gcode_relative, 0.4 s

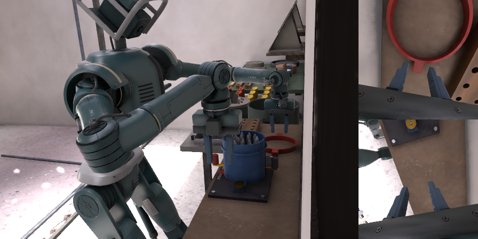R 393 -246 174, 1 1 -100, 100 -3 1, 40. L 496 351 40, 0 1 -100, -100 2 0, 40. Base. Camera 585 -1039 540, -33 90 -30, 94 32 -8

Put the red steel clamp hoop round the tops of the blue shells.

T2 G91 G1 X-1.3 Y1.6 Z-24.2 A0.0 B0.0 C0.9 S32.7
